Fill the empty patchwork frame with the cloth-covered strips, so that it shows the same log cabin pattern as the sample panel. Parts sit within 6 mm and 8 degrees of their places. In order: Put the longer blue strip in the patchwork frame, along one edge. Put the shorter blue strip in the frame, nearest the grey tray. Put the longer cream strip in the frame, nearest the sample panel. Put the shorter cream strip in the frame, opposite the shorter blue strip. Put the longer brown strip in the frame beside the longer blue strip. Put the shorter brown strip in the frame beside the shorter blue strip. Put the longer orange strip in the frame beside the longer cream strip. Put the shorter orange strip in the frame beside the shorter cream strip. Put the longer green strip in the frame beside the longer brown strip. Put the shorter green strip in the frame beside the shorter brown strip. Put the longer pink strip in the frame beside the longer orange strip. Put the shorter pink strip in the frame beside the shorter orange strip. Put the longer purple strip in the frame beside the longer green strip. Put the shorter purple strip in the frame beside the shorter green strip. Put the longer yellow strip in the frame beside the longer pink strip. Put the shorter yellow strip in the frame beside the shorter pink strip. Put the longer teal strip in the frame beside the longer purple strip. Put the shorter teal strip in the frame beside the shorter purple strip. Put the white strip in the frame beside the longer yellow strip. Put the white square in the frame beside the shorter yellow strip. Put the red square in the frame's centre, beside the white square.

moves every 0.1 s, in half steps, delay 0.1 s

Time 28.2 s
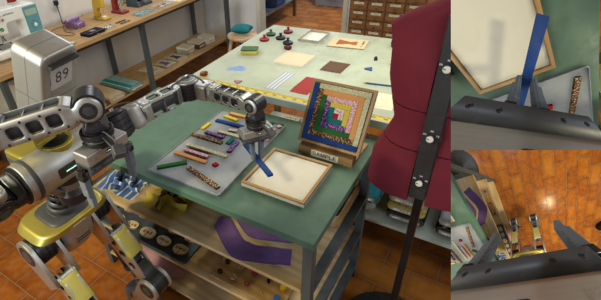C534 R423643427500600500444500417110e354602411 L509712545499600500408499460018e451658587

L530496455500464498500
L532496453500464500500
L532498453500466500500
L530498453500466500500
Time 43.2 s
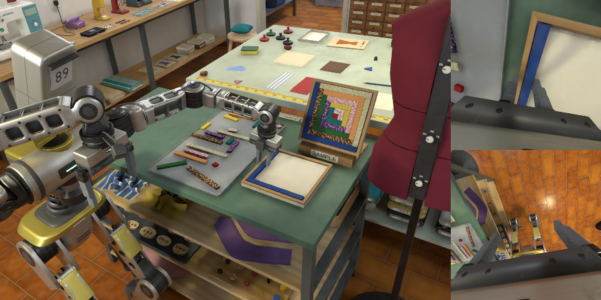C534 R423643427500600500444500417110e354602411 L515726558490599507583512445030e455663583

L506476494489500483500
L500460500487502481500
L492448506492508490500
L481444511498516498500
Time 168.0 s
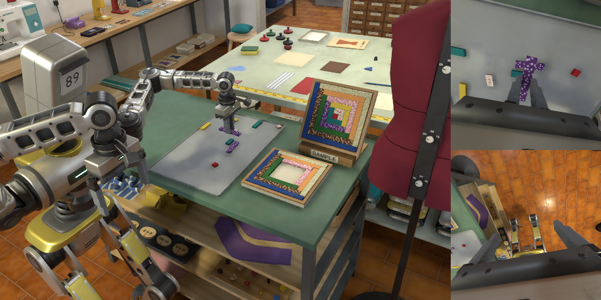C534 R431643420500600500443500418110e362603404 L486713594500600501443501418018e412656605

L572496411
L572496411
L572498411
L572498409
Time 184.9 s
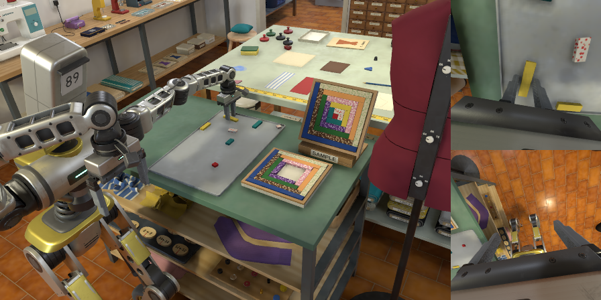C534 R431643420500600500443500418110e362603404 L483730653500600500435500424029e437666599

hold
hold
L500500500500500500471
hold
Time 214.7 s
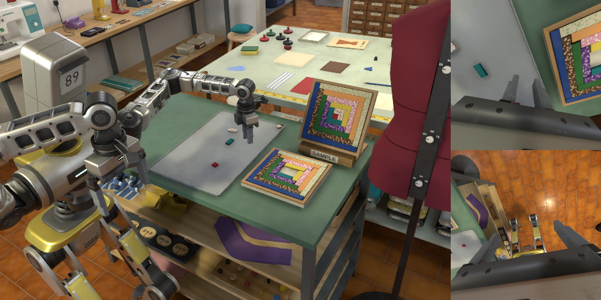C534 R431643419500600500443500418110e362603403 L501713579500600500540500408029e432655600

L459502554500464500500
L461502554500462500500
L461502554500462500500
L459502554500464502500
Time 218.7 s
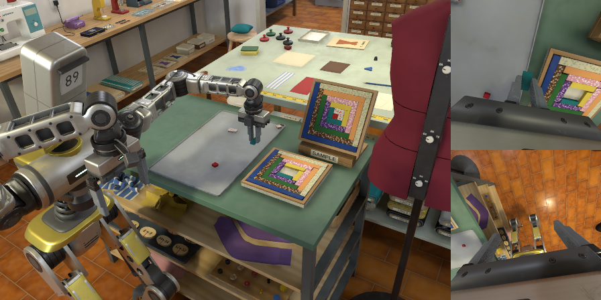C534 R431643420500600500443500418110e362603403 L510713573500600500584500445018e442659596

L576496413
L578496414
L576496415e576522409
L561496429e560508419
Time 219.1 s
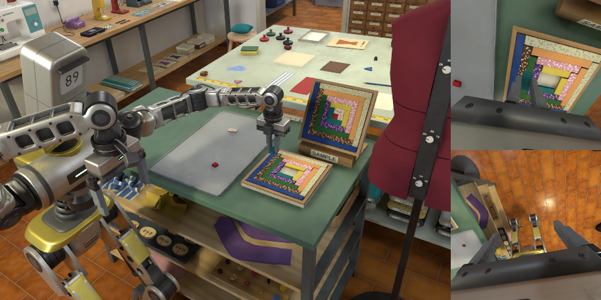C534 R431643420500600500443500418110e362603403 L526712555500600500583500445018e460669580

L546496448
L525500473
hold
hold
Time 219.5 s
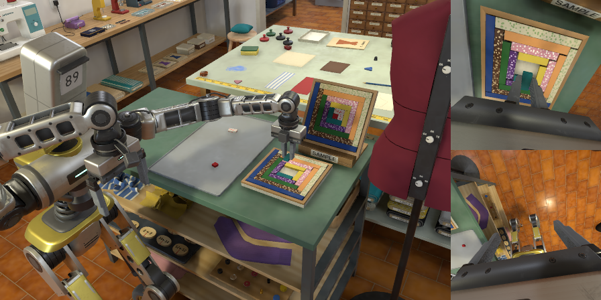C534 R431643419500600500443500418110e362603403 L536711543500600500583500444018e470670567

hold
L500500500
hold
hold
L487540511507500512500
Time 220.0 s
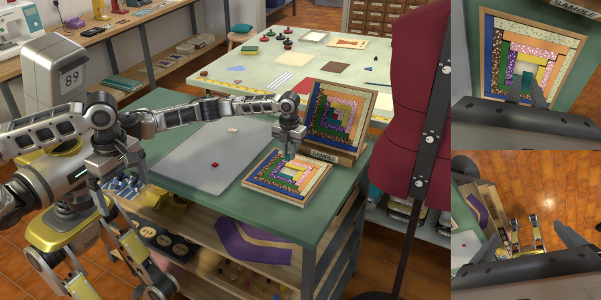C534 R431643420500600500443500418110e362603403 L537711543500600500583500444018e470670567

L475576519515500521500
L481576515511500517500
L492550506
L498526502
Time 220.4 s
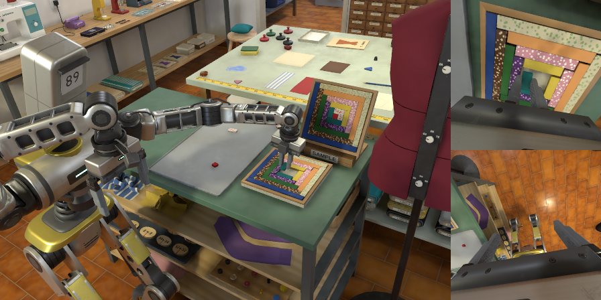C534 R431643420500600500443500418110e362603403 L533724546490599507583512445018e470673565

L500512500
hold
hold
hold
L500500500500500500511
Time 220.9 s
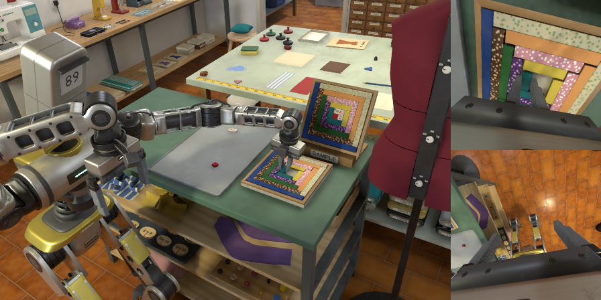C534 R431643420500600500443500418110e362603403 L533726546490599507583512445018e470675565

hold
hold
hold
L496500504
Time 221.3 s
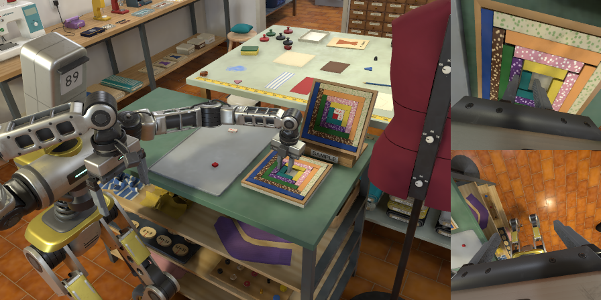C534 R431643420500600500443500418110e362603403 L533726546490599507583512445029e470675565

L488500507
L486500509
hold
hold
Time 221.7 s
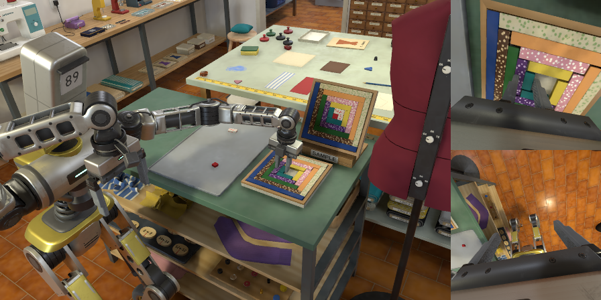C534 R431643420500600500443500418110e362603403 L531726547490599507583512445030e469675567

hold
L504500498
L506496496500500498500
L508482494492500490500
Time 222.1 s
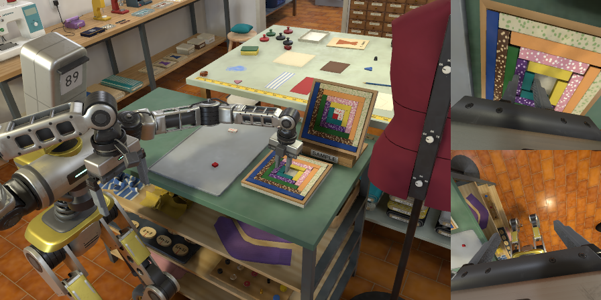C534 R431643420500600500443500418110e362603403 L531726547490599507583512445029e469675567

L506466496487500481500
L498454508489504485500
L489448520496510494500
L478450537500520498500
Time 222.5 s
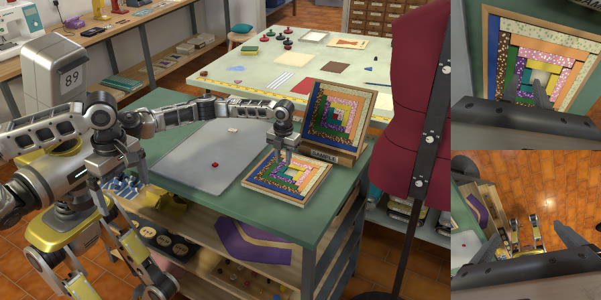C534 R431643420500600500443500418110e362603403 L532719548500600500582500443029e465673573

L470458553500526500500
L461476566500532500500
L457494574500538502500
L454502578500538502500
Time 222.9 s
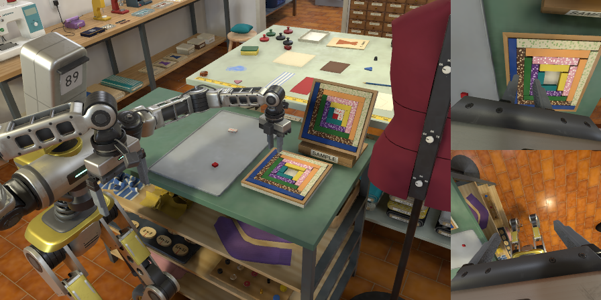C534 R431643420500600500443500418110e362603403 L525712560501600501568500427029e459668582

L454504578500538500500
L454504578500538500500
L454502578500538502500e440470539
L454502576500540502500e446474532
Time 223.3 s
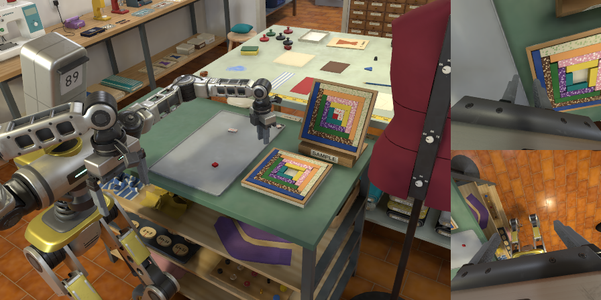C534 R431643420500600500443500418110e362603403 L515712576500600501545500411029e446661593

L454502576500540500500e447472528
L452504578500538500500e449472524
L454504578500538500500e451476520
L454502576500538500500e451484518
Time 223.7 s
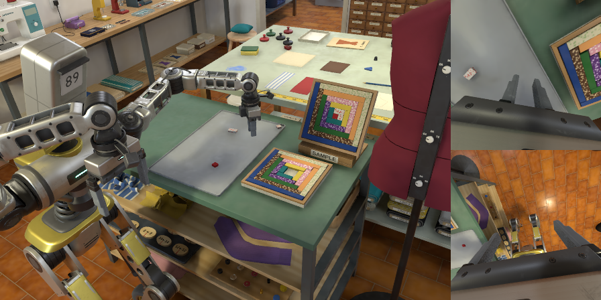C534 R431643419500600500443500418110e362603404 L505713593500600500518500402029e435655599

L454502578500538500500
L454502578500540500500
L454502578500540500500
L454502576500540502500
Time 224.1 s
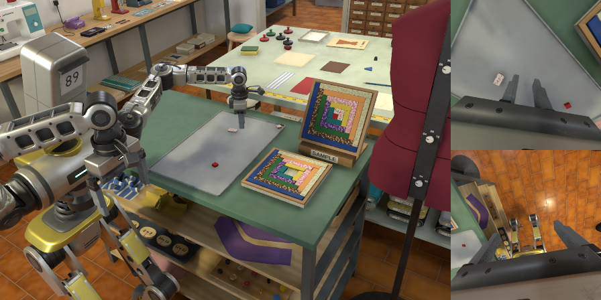C534 R431643420500600500443500418110e362603403 L495713609501600500489500401029e425652602

L456502576500538500500
L463502562500532500500
L472502547502524500500
L485502525
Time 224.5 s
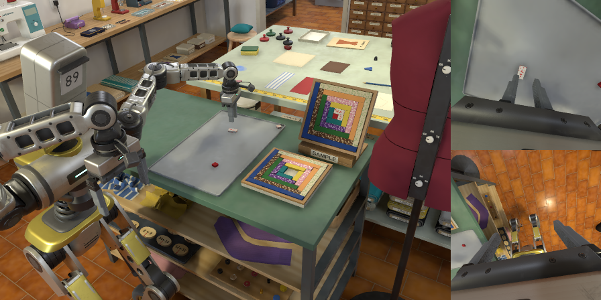C534 R431643420500600500443500418110e362603403 L486714623500600499465500406029e418651604

hold
L500500500500500500500
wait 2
L504536500500502500500
L506570500500506500500
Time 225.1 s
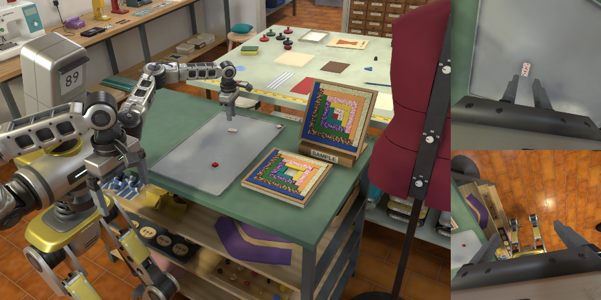C534 R431643420500600500443500418110e362603403 L485714626500600500462500408029e417651604

L504574498
L502558498
L500534500
L500516502
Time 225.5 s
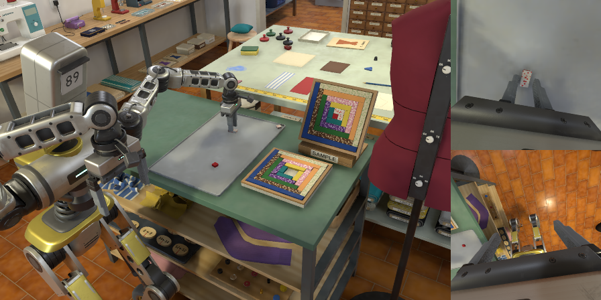C534 R431643420500600500443500418110e362603403 L486728625500600500459500409029e420655604

hold
hold
L500498498500500500471
hold
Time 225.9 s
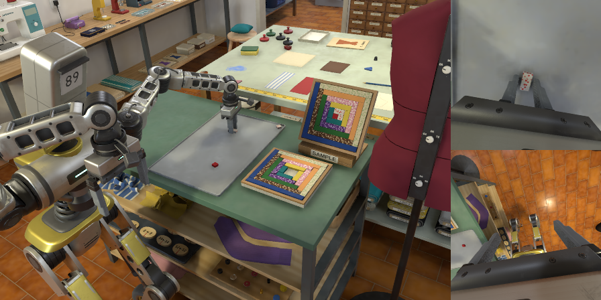C534 R431643420500600500443500418110e362603404 L486730626500600500459500409029e420655604

hold
hold
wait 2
L500484500
L500466498
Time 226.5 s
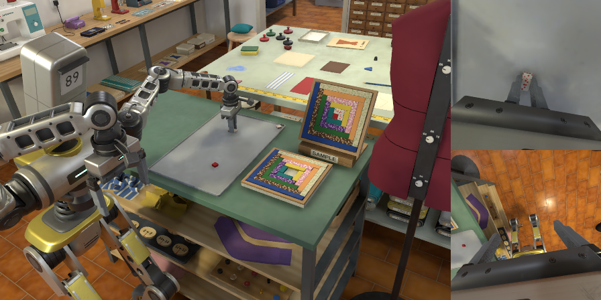C534 R431643420500600500443500418110e362603403 L486730625500600500459500409018e420655604

L506454490
L515448477500502500500
L526444455
L537448436500504500500
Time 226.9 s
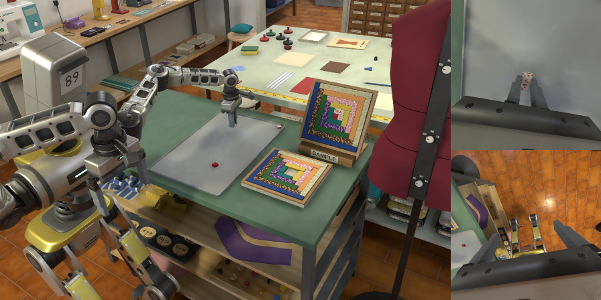C534 R431643420500600500443500418110e362603404 L488721623500600500459500409018e419653604

L548466420500504502500
L554488410500506502500
L556498407500506500500
L556498407500506500500
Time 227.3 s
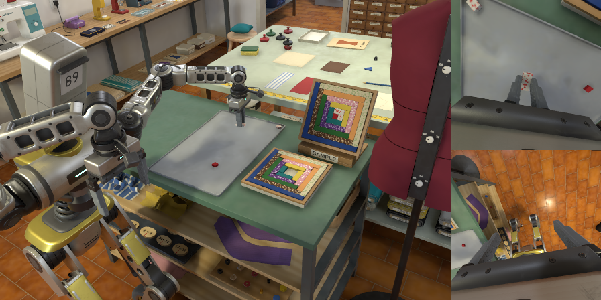C534 R431643420500600500443500418110e362603404 L497713607500600500456500410018e426652602

L556496408500504500500
L556498407498506500500
L556498407498506500500
L556498407500504498500
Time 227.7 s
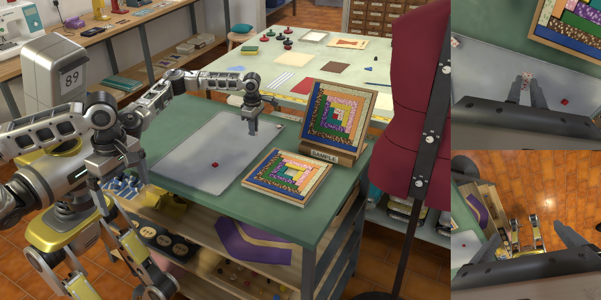C534 R431643420500600500443500418110e362603404 L509713587500600500452500412018e438657598

L556498407500504498500
L556496407500506500500
L556496407500506500500
L556496407500506500500
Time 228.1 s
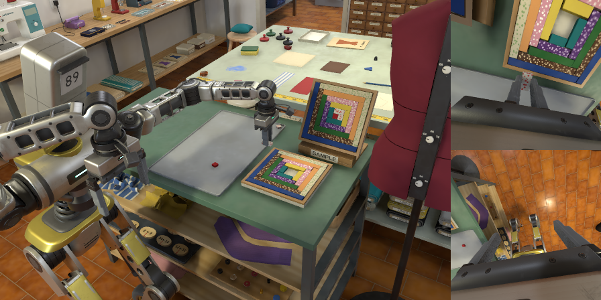C534 R431643420500600500443500418110e362603404 L521712567500600500449500414018e453665588

L556498407500506498500e564516425
L556498410
L547496426500504498500
L533498443500504500500
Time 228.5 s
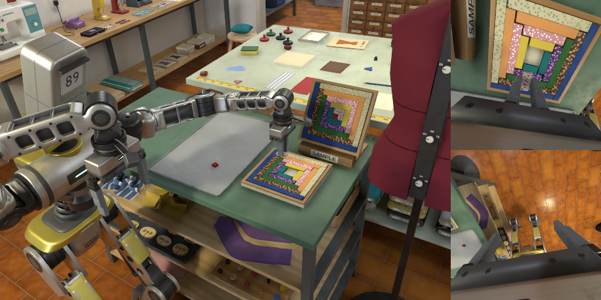C534 R431643420500600500443500418110e362603404 L533711548500600500446500416018e467669572

L517500471
L506500490
hold
hold
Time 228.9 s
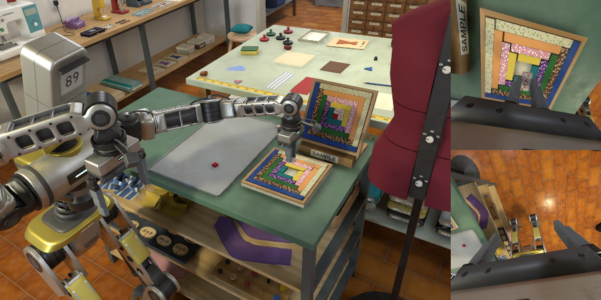C534 R431643420500600500443500418110e362603404 L538711540500600500445500417018e471670563

hold
L509540512512500493500
L519576525521500485500
L515576521517500489500
L506550508
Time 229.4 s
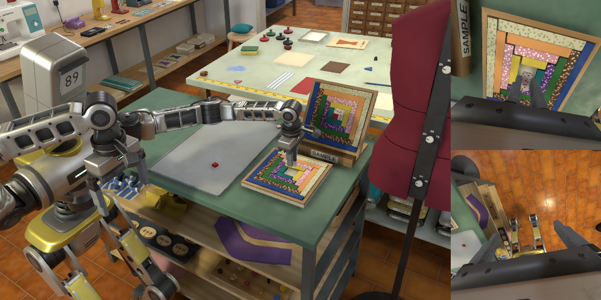C534 R431643419500600500443500418110e362603404 L540719543505600508445509417018e470672564

L500526500
L500512498
L500504500
hold
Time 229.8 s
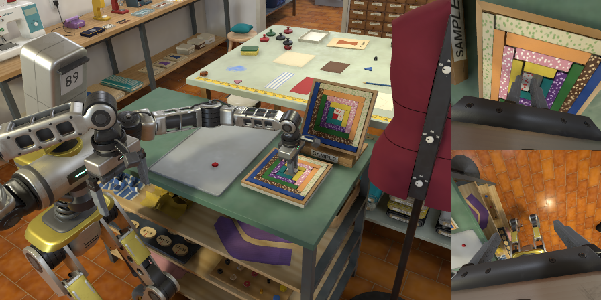C534 R431643420500600500443500418110e362603404 L541726544507599511445513417018e470675565

hold
L500500500500500500511
hold
hold
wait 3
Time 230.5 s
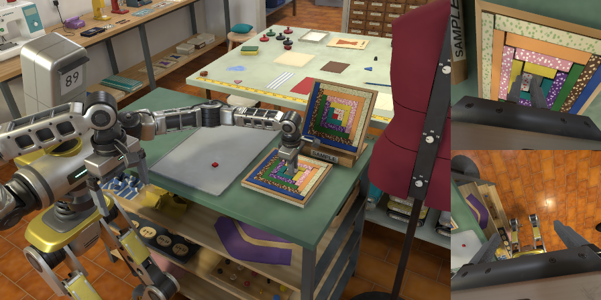C534 R431643420500600500443500418110e362603404 L541726544507599510445512417029e470675565

hold
L504500508
L509500514
hold
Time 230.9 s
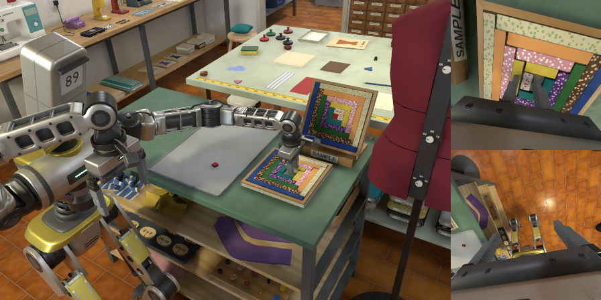C534 R431643419500600500443500418110e362603404 L541726545507599511445512417029e470675565

L504500502
hold
hold
L498500498
L496496496498500502500
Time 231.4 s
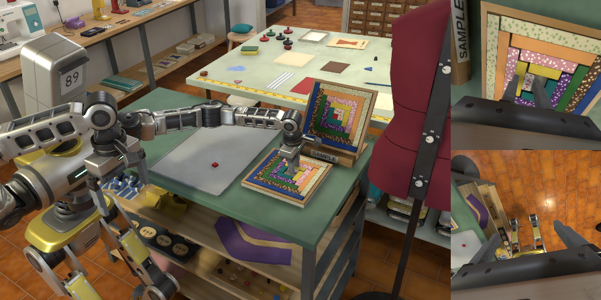C534 R431643420500600500443500418110e362603404 L542726546507599510445512417029e470675564

L494482494488500507500
L494466494479500513500
L494456508486496509500
L491450526494492504500
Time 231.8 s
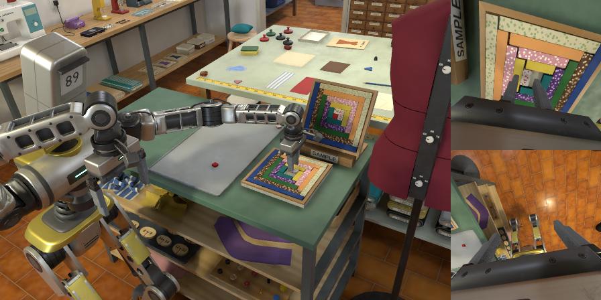C534 R431643420500600500443500418110e362603404 L541722545501600501445501417029e471673563

L486450553500484502500
L481458573500478500500
L476476589500472500500
L471494601500468500500
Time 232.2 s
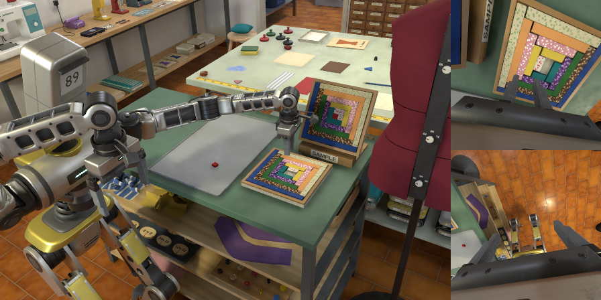C534 R431643419500600500443500418110e362603404 L537712557500600500456500410029e468670569

L469504605500468500500
L469506605500468500500
L469504605500468500500
L471504605500468500500
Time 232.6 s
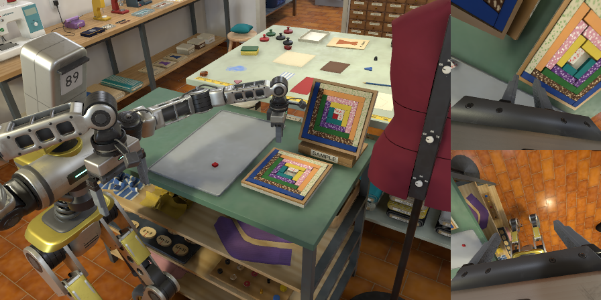C534 R431643420500600500443500418110e362603403 L531713579500600500478500402029e460668580

L471504607500466502500
L471504607500466500500
L469504605500468500500
L469504601502470500500
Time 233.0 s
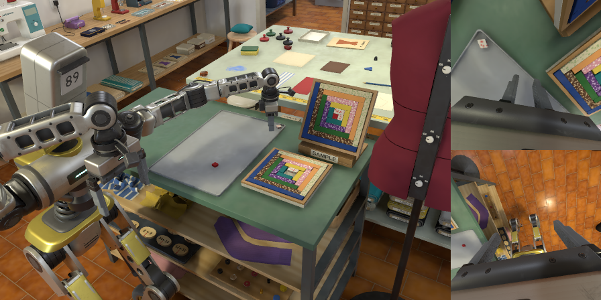C534 R431643419500600500443500418110e362603403 L524713602500600500503500400029e455666586

L476504585502474500500
L487504565502480498500
L508504542507490488500
L527504527513498479500
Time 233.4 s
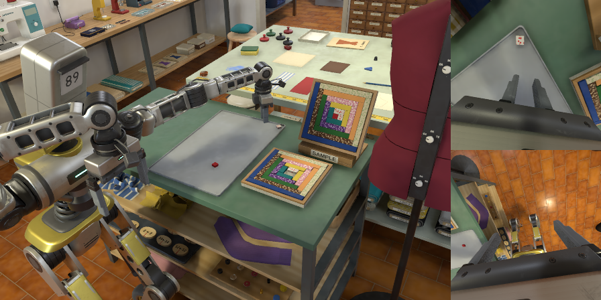C534 R431643420500600500443500418110e362603404 L520714618502600500520500402029e455665586

L535502522515500473500
L539502518513502471500
L539502518513502471500
L535502516513502473500
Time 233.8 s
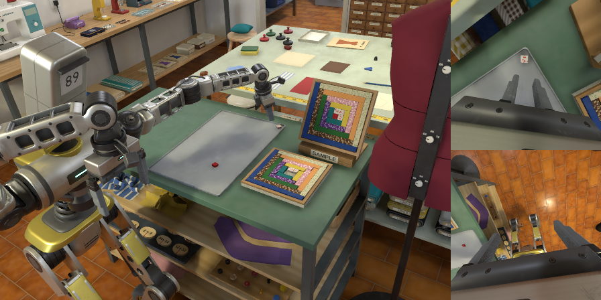C534 R431643420500600500443500418110e362603404 L528715623521597511520506402029e449663591

L522502509509500482500
L508500504
hold
L500500500
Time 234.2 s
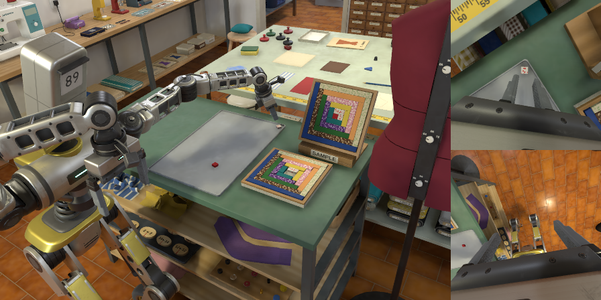C534 R431643420500600500443500418110e362603404 L532715625531594516521510403029e446661593

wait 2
L506516504500492500496
L514532509500484500500
L518542511500480500500
L518540511500480500500
